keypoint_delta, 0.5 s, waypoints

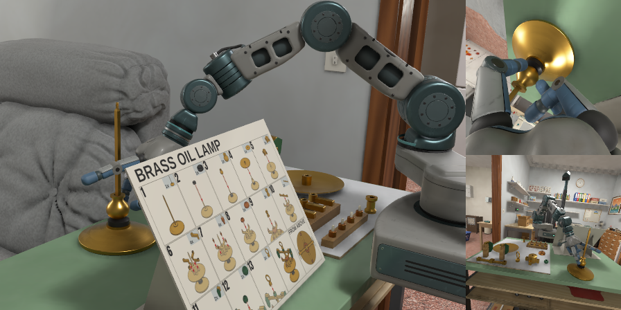R -179 426 1117, -45 86 -25, 57 6 -82, 27, tips 0 -52 158, -24 0 99, 0 -6 143, -126 0 136. Base. Camera 498, 1 26 96, 100 -4 0

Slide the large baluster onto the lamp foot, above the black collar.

R504501500505501492494499508t500508499i500500500m500499499r500500500 B500500500
